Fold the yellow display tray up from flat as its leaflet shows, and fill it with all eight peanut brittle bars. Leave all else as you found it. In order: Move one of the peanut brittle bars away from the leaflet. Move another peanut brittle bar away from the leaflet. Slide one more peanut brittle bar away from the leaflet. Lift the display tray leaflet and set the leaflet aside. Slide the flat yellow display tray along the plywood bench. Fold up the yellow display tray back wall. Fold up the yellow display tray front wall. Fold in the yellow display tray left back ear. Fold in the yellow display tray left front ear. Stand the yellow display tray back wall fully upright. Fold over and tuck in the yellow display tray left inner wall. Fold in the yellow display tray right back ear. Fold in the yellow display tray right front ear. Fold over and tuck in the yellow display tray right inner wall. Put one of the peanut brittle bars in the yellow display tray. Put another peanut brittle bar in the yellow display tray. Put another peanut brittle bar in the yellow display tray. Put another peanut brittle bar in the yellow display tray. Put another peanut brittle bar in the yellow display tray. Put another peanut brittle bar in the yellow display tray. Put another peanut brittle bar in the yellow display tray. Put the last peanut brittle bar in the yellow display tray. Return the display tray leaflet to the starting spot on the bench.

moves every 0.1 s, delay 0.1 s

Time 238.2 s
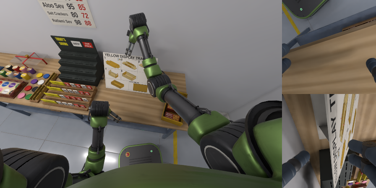C558 R479622416465594497485492401055t500463645i512536646m488535647e524611330 L452674314524597504422516561111t500564646i512436647m488436647e443659227

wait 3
R502500499 L502500499
R503500499
hold
R502499499
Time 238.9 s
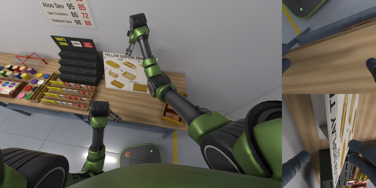C558 R480623416465594497485492401055t500463645i512536646m488535647e524611330 L452674314524597504422516561111t500564646i512436647m488436647e443659227

hold
hold
R500509497t500505500i500495500m500495500
R499518494
R498524491i500495500m500495500
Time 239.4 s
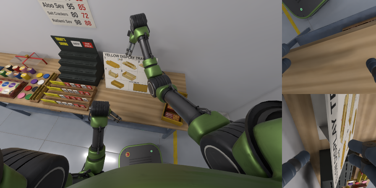C558 R480623416465594497485492401054t500464645i512535646m488535647e524612330 L453674314524597504422516561111t500564646i512436647m488436647e443659227

R498523490t500505500i500495500m500495500
R498521489i500495500m500495500
R499518490t500504500i500495500m500495500
R500512492t500504500i500495500m500495500
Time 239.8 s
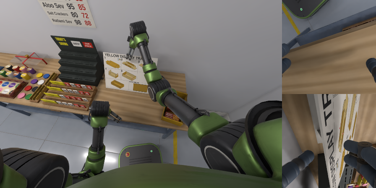C558 R479630414465594497485492402043t500469645i512529646m488529647e525617326 L453674314524597504422516561111t500564646i512436647m488436647e443659227

Rt500504500i500495500m500495500
Rt500504500i500495500m500495500
Rt500504500i500495500m500495500
Rt500504500i500495500m500495500
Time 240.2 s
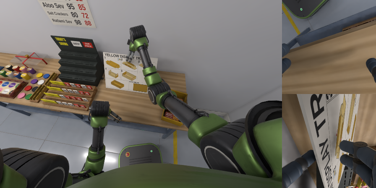C558 R479634412465594497485492401031t500475645i512523646m488523647e525620325 L453674314524597504422516561111t500564646i512436647m488436647e443659227

Rt500504500i500495500m500495500
Rt500504500i500495500m500495500
Rt500504500i500495500m500495500
R500499499t500504500i500495500m500495500
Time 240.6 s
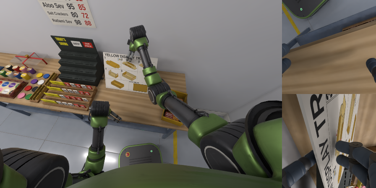C558 R479634412465594497485492401020t500480645i512517646m488517647e525620325 L453674314524597504422516561111t500564646i512436647m488436647e443659227

Rt500504500i500495500m500495500
Rt500504500i500495500m500495500
Rt500504500i500495500m500495500
Rt500504501i500501500m500495500
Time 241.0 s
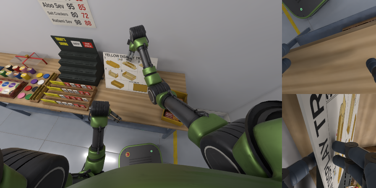C558 R479634412465594497485492402010t500484645i512512647m488511647e525620325 L453674315524597504422516561111t500564646i512436647m488436647e443659227

Rt500504501i500501500m500494500
Rt500505500 L501500500
R501499498t500506500m500499500
R500496491502500500500t500504498i500496499m500495498
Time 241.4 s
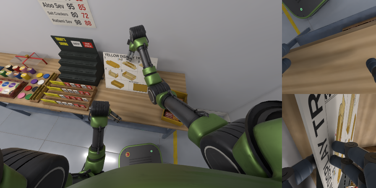C558 R479634412465594497485492401004t500488646i512512647m488507647e525620325 L453674315524597504422516561111t500564646i512436647m488436647e443659227

R498492484505500499500t500511494i500490496m500489495
R497488477507500499500t500518490i500485494m500483492
R496486474508500499500t500515492i500490495m500487493
R497486473508500499500t500514493i500491496m500487494
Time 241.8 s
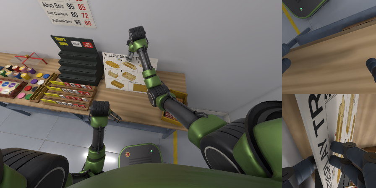C558 R478633408466594501485496401000t500491645i512510646m488506647e524623321 L453674315524597504422516561111t500564646i512436647m488436647e443659227

R497487473508500499500t500515493i500490496
R497488473508499499500t500517491i500489495m500485493
R497488474508499499500t500518491i500488495m500484492
R497483478507500499500t500518490i500487494
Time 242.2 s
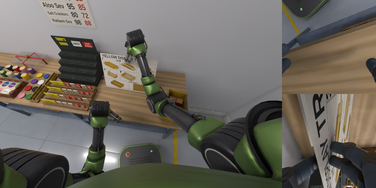C558 R477629401466594509485504401000t500491645i512509646m488505647e524630315 L453674315524597504422516561111t500564646i512436647m488436647e443659227

R498481483505500499500t500519490i500486494m500483491
R499484490
R500491495
hold
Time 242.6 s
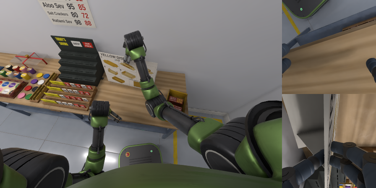C558 R476624394467593516485512402000t500493644i512510646m488505647e522632312 L453674315524597504422516561111t500564646i512436647m488436647e443659227

hold
hold
R502498486
R503498474501498500500
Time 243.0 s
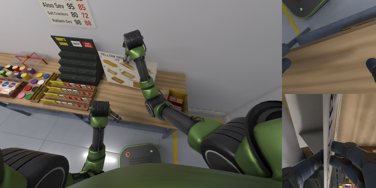C558 R476623394468593516486512402000t500493644i512510646m488505647e522632312 L453674315524597504422516561111t500564646i512436647m488436647e443659227

R504499464
R505499460500497500500
R505499459
R505499459500497500500
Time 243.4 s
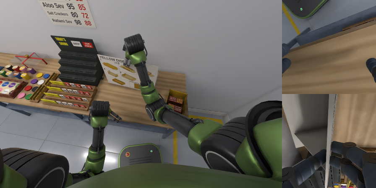C558 R477623384467593516487512402000t500493644i512510646m488505647e523636307 L453674315524597504422516561111t500564646i512436647m488436647e443659227

R505499459500497500500t500517491i500485493m500482491
R505500459500497499500
R505500459500497499500
R504499459500497500500
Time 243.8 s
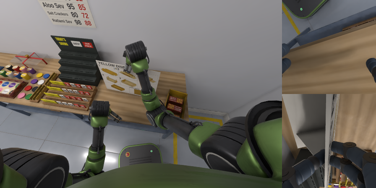C558 R478623371467593515490512401000t500493644i512510646m488505647e524641301 L453674315524597504422517561111t500564646i512436647m488436647e443659227

R505499458500497500500
R504499458500497500500
R505499459
R505500459500497500500
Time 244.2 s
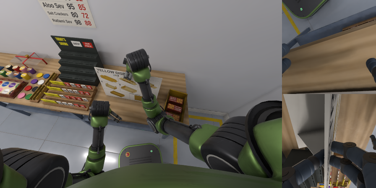C558 R480623359466593514493512401000t500492644i512510646m488505647e525646294 L453674315524597504422516561111t500564646i512436647m488436647e443659227

R505500459
R505500459499497500500
R505499460499497500500
R504499463
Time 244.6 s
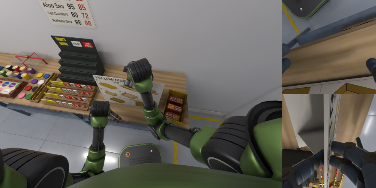C558 R481624344466593513496513401000t500492644i512510646m488505647e526649287 L453674315524597504422516561111t500564646i512436647m488436647e443659227

R503503473500498500500
R502505485
R501507494
R501506498
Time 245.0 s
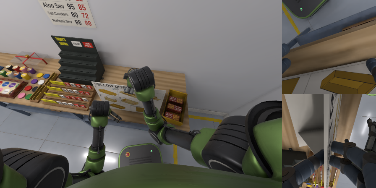C558 R482625335466593512499512401000t500492644i512510646m488505647e528652282 L453674315524597504422516561111t500564646i512436647m488436647e443659228

hold
R501502499
Rt500516492i500484492m500482490
hold
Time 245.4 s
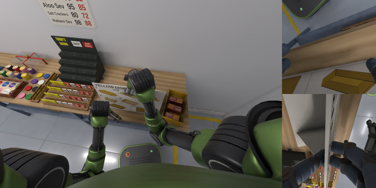C558 R482626335465593512499512401000t500492644i512510646m488505647e529652281 L453674315524597504422516561111t500564646i512436647m488436647e443659228

hold
R503501508498500500500
R505501517496501500500
R506503526494501500500
R507504531494501501500
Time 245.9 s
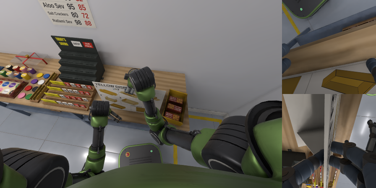C558 R482626337465593510499510401000t500492644i512509646m488505646e529652283 L453674315524597504422516561111t500564646i512436647m488436647e443659228

R508506532493501501500
R508507532493501501500
R508509532493502501500
R507510532494502501500
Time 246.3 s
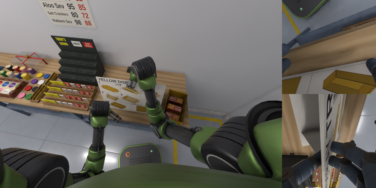C558 R484628347465593503497502400000t500492645i512509646m488504646e530649290 L453674315524597504422516561111t500564646i512436647m488436647e443659227

R507511530494501501500
R506511527494501501500
R505510523495501501500
R505509520496501501500t500518491i500486493m500484492
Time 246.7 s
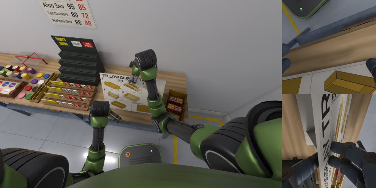C558 R486631356464593497496495400000t500491645i512509646m488504646e531647296 L453674315524597504422516561111t500564646i512436647m488436647e443659227

R504508517497501501500
R504508514497501500500
R502505509
hold
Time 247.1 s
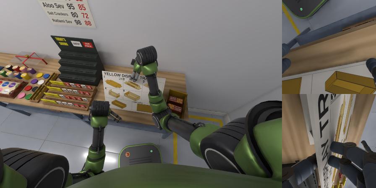C558 R487634363463592492495489401000t500491645i512509645m488504646e532645299 L453674315524597504422516561111t500564646i512436647m488436647e443659227

hold
R501501501
hold
hold
R501501499500500500500t500510496i500492497m500492496
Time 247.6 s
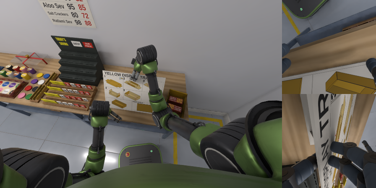C558 R487635365463592490494487401000t500491645i512510645m488504646e532645301 L453674315524597504422516561111t500564646i512436647m488436647e443659228

R501499499t500501500i500499500m500499500
Rt500498500i500501500m500501500
R501497500t500497500i500503500m500502500
R502489504t500496500i500504500m500503500
R503479510t500492500i500508500m500512500
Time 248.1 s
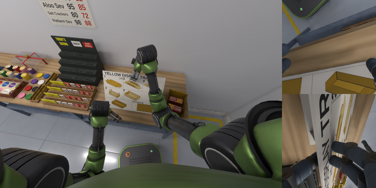C558 R487634365463592490494487401004t500489645i512512646m488507647e532644301 L453674315524597504422516561111t500564646i512436647m488436647e443659227

R503471514t500485500i500516501m500520500
R503467515502499500500t500478500i500523501m500524500
R501462510506499500500t500480500i500520500m500522500
R497460501511497500500i500511500
